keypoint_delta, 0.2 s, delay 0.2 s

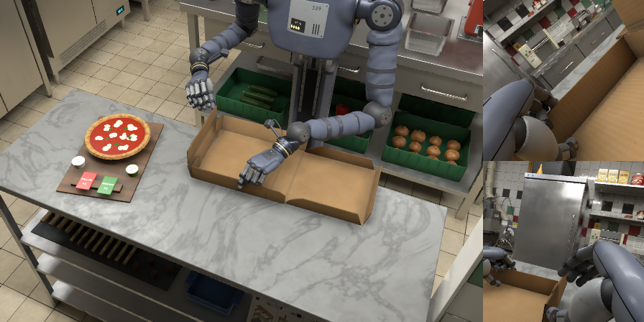R -95 1025 1230, 33 59 -73, -30 -67 -68, 42, tips 14 18 124, 21 76 125, 4 76 125, -12 77 122, -27 79 110. L 29 1123 969, -39 86 -33, 66 51 55, 18, tips 16 -29 123, 14 -79 126, 6 -44 73, -10 -41 65, -21 -40 59. Base. Camera 1149, 1 72 69, 100 -1 0

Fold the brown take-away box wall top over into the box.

R495520494512497506508510508t504502499m500500500l500500500 L498510498509506506497498497t499509502i501504500m500501501l499500499 B500500500
